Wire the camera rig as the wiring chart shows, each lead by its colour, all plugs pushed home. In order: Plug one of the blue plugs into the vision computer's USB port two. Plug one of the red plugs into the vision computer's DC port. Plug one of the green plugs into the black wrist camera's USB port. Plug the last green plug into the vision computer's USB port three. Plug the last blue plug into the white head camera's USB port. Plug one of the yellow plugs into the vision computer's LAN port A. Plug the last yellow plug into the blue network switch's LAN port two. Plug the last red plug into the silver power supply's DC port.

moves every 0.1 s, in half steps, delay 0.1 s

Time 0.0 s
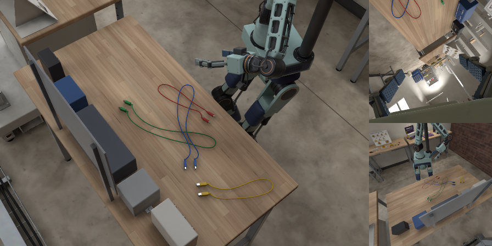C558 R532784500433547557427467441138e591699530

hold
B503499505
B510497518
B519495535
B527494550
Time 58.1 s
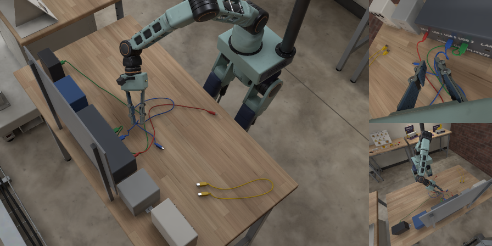C558 R465838462510576435402521508026e524727505

R531500475515454521500e527500473
R531500475514452517500e523508471
R531504475511450515500
R531506475508448511500
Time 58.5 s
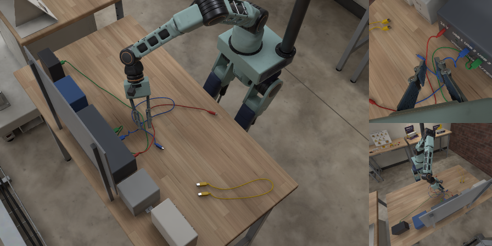C558 R472838457519584450404506474026e529727499

R533508471505448506500
R535512470504448505500
R533520471500450503500e491534477
R530528473497454500500e485540476
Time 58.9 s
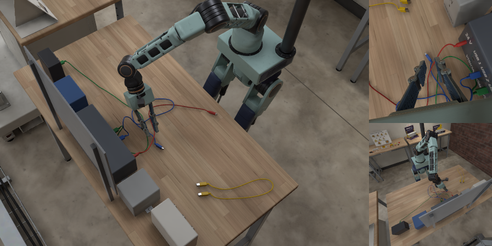C558 R479840451532587462421502439026e529733495

R522536479496464498500e480540482
R512538486496476498500e481536487
R505524494497490500500
hold
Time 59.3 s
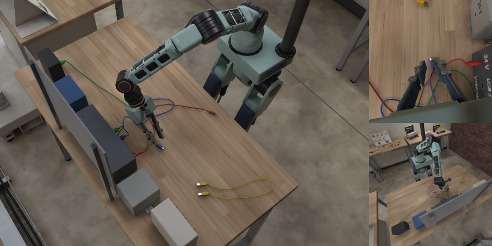C558 R483848447541586469438501422026e525740492

R501500502500500500500
hold
R498502501
R497512502500498500500
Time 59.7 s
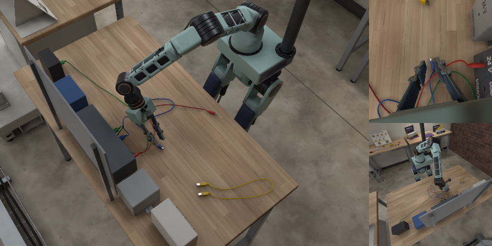C558 R483848447541586469438501421026e525740492

R497522502500496500500
R497532502500494500500
R497532500500492500500
R500530500
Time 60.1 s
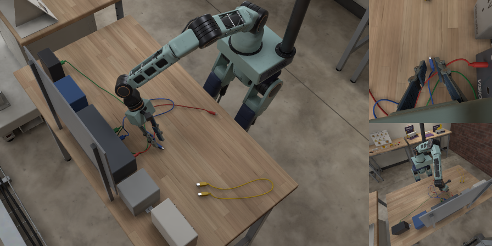C558 R483853447542586470441501419026e522745491

R500524500
R500514500
hold
hold
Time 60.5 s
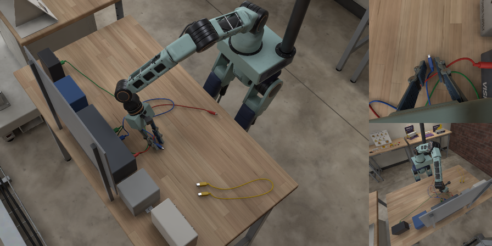C558 R483857447543586471442501418026e521747490

R498498501498500501474
hold
R500500500
hold
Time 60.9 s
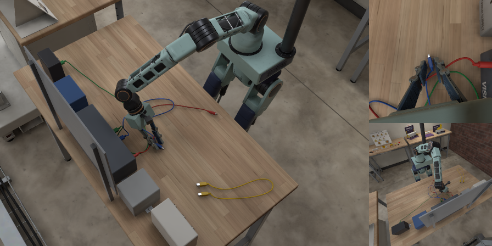C558 R483857447542586470442500418011e521746491

hold
hold
hold
hold
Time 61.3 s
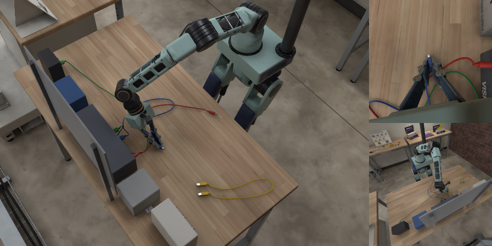C558 R483857447542586470442500418009e521746491

R506478491502504499500
R514454478503512500500
R525450462504526502500e549454492
R534460451503540500500e559454490
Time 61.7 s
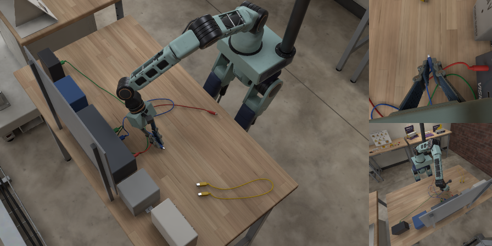C558 R486850443539586468434502425009e527740490

R536472444502546499500e560458491
R536478444500550497500
R536486447498550494500
R534488448496550491500
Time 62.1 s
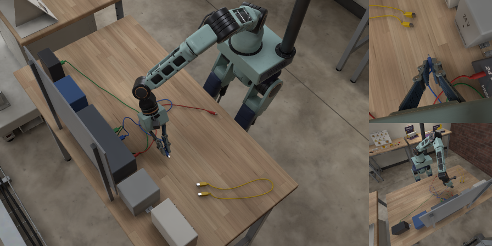C558 R494845431527586456411504454009e539732489

R533492449493550487500
R533494449491550484500e532480499
R532494452487548482500e527484500
R531496453486546481500
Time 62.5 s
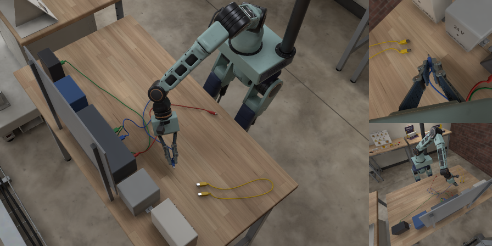C558 R501843420517580443402514489009e546727489

R529496455484546477500
R527498456481542474500
R528498457478540469500
R527500459478538466500
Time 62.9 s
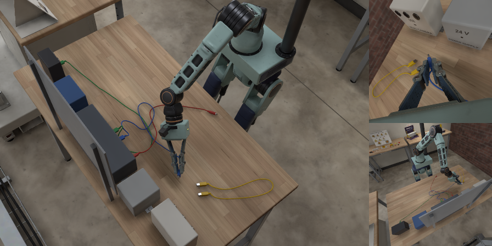C558 R507843410511569429408534518009e546726490

R526500457477534465500
R526500457476530463500
R526500457475528462500
R526502457474524460500
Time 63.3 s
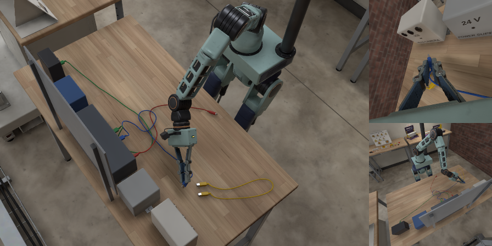C558 R512843401509553415427562531009e543731487

R523502456474520457500
R522504455474518457500e474550477
R522506452474516454500
R521508450474512454500
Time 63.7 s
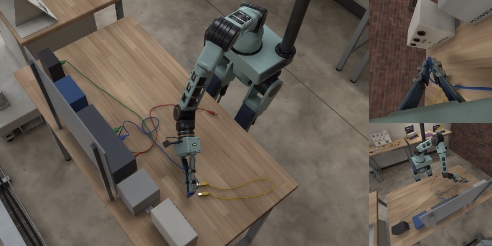C558 R517844391510532406456586525009e537741483

R517512448476508453500
R511518447478504456500
R501522450481502460500
R490524458483502466500
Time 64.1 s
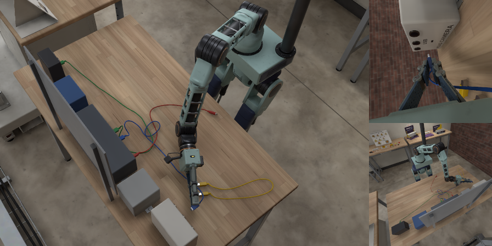C558 R519847379513512402489599511009e528759480

R478520466489500478500
R476514473496500491500
R484506484500500497500
hold
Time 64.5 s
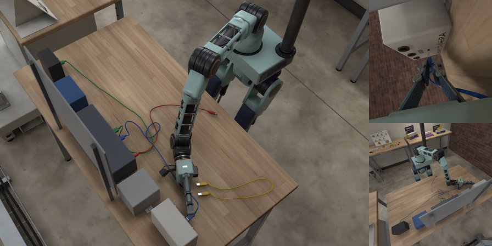C558 R514850374514505401500600505009e525769479

R500500500500500500500
hold
hold
R495500496
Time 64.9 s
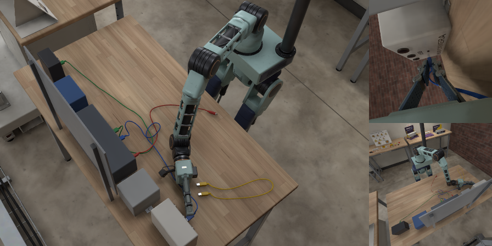C558 R514850374514505401500600505009e525769479

R490502493500502500500
R487502492
R490500493
R487500492
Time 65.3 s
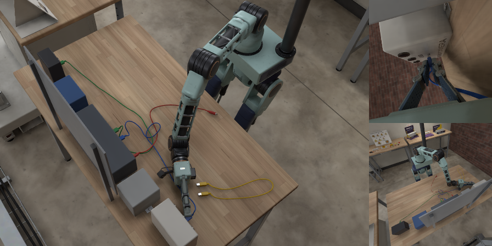C558 R512851372514505401500600506009e524771479

R484498492
R486498491
hold
hold
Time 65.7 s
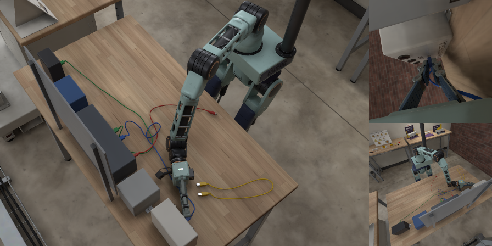C558 R512851372515506401500600506009e524772480

R483498490
R479498488
R473498487
R472498485
hold
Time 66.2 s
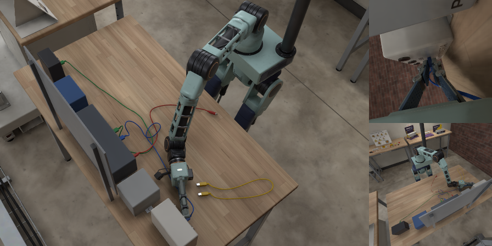C558 R511851371516505401500600505009e523773480

R477498489
R491498494
R502498499
R504498499
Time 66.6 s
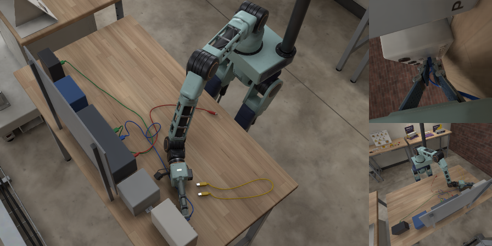C558 R511851371515505401500600505009e524772480

R503498500
R503498500
hold
hold
R503498500498500501517
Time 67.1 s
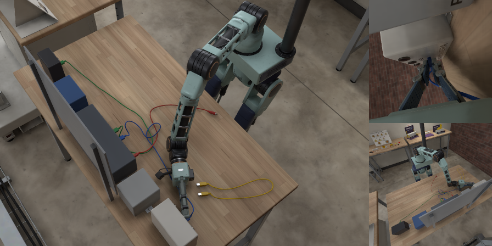C558 R511851371513506401500600506009e524771480

hold
R501498502500498500500
hold
hold
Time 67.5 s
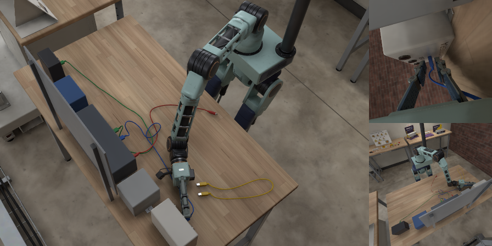C558 R511850371514505401499600505026e524771480

R500502500
R499502506
R499500513
R496496525
R494492536e497478507
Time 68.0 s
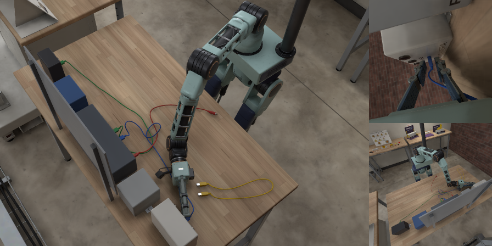C558 R511850373514505401500600505026e523770480

R495494534
hold
R498500501
hold
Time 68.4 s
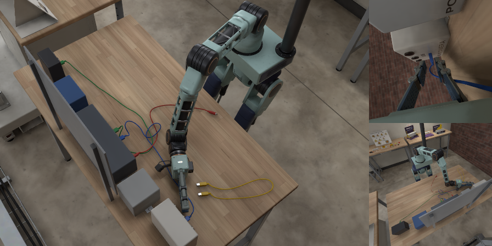C558 R510849378513506401499600506026e523767481

hold
R504480509508504504503
R510460517520508510500
R516446523532510517500
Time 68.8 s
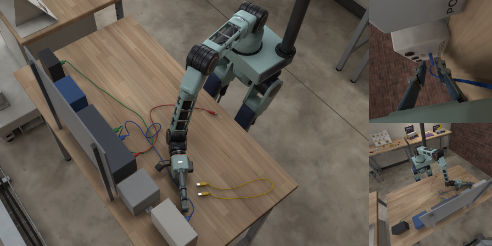C558 R511847379511510401498600510029e526758482

R519446523541512520500
R521448522545514522500
R524450520548516522500
R524456520551516523500
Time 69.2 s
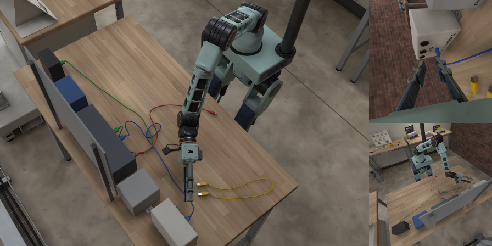C558 R515836384499540408485591539029e543730488

R526460518551516523500
R530468521552516521500
R534478523552516521500
R534494523551516523500
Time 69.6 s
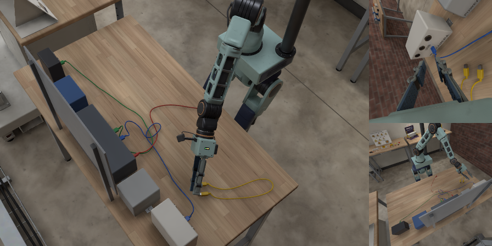C558 R522828389481569430479566572029e560716495

R532514521550516521500e542512480
R532534517551516523500e534534458
R526548516549516524500e534556441
R525558511545514522500e535572433
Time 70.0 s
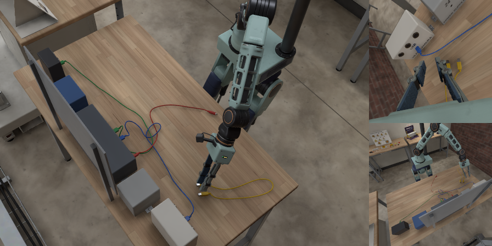C558 R529833393463585463480532593029e568723487

R521562509541512520500e533584432
R516562506531510515500e525578442
R510556503520506510500e520564459
R504532502
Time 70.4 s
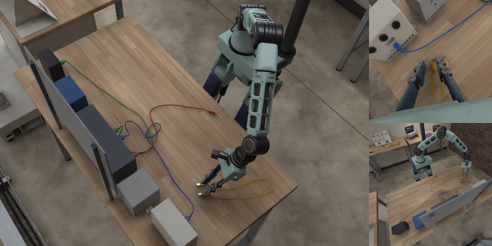C558 R533846395450586490485503599029e574739475

hold
R500498500
hold
R499502498500500500500
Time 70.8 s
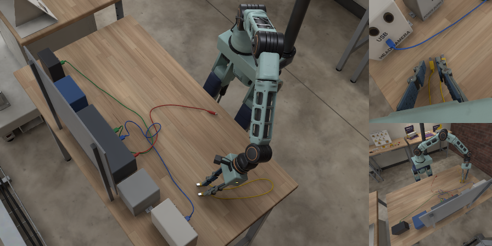C558 R533849396449585492486501599029e574740474

hold
R500506500
R503516498
R506528498
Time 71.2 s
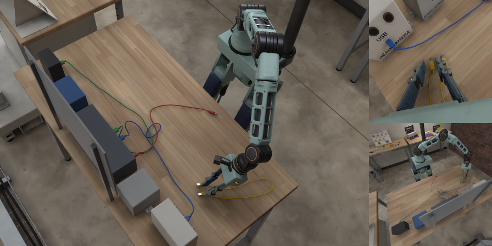C558 R533850396449585492486501599029e574741474

R506536498500502500500
R502536499
R500530500
R500518500500500500500
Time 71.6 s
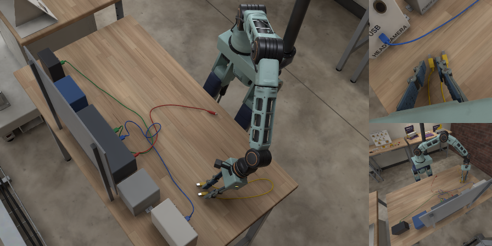C558 R534857395449585493487500599029e575746471

R500508500
R500502500
hold
R498500501500500500471
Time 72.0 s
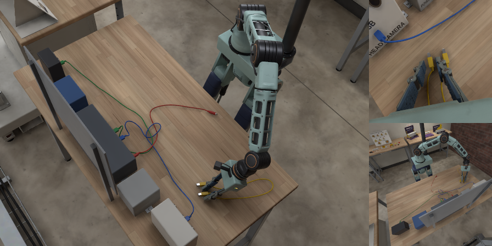C558 R534859395449585493487500599029e575747471

R500500500
R500500500
hold
hold
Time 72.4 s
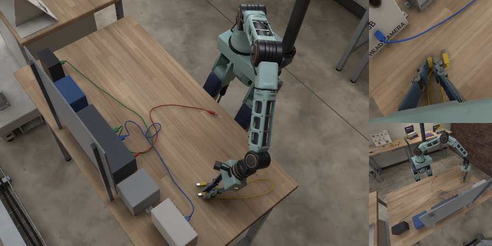C558 R534859395449585493487500599013e575747471

hold
hold
hold
R491472509
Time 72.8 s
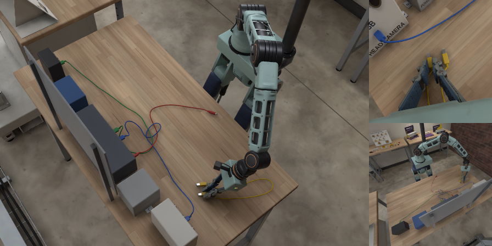C558 R534859395449585493487500599012e575747471

R478446521498500497500
R457440543492498496500e480422544
R437452563488496494500e477414556
R425466574487496492500e468418562
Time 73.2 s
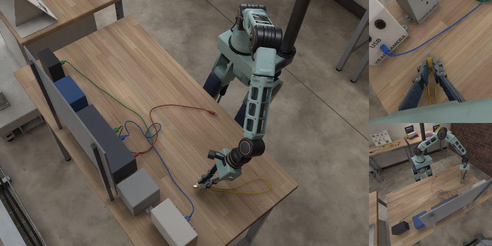C558 R525848404451586487485506599012e571731480

R421476579483496490500e464428563
R422486581480496490500e466440559
R422490581479496491500e469450557
R422494581476494490500e474462546
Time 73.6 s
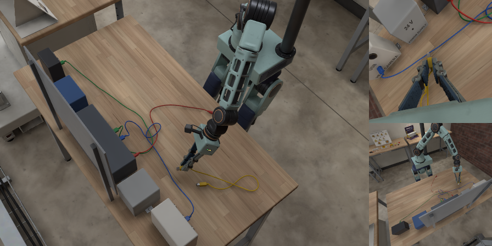C558 R508843421457586472483523596012e564718493

R426496578475492489500
R429498576472490488500e476486522
R432500576469492488500e461498514
R434502572465492489500e435508512
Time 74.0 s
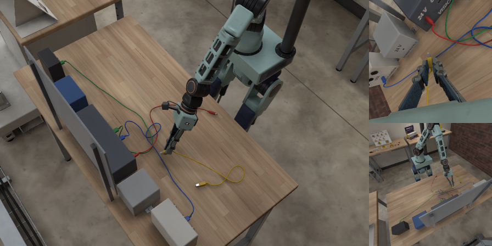C558 R492843438467581451480544587012e557714499

R433502568463490487500e412518514
R435502567462488485500
R438504564461488486500
R440504563459488485500
